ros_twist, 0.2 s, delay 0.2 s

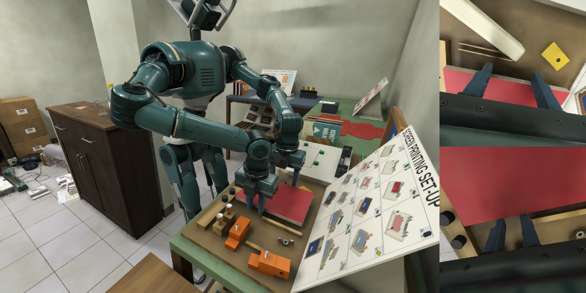R 466 -282 39, 1 9 -100, 100 1 1, 24. L 493 -122 53, 0 9 -100, 100 1 0, 64. Base. Camera 649 -723 450, -52 74 -42, 82 57 -1

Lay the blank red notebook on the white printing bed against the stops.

right_twist: {linear: {x: 0.000, y: 0.000, z: 0.000}, angular: {x: 0.00, y: 0.00, z: 0.00}}
right_gripper: {position: 0.024}
left_twist: {linear: {x: 0.000, y: 0.000, z: 0.000}, angular: {x: 0.00, y: 0.00, z: 0.00}}
left_gripper: {position: 0.064}
cmd_vel: {linear: {x: 0.000, y: 0.000}, angular: {z: 0.00}}
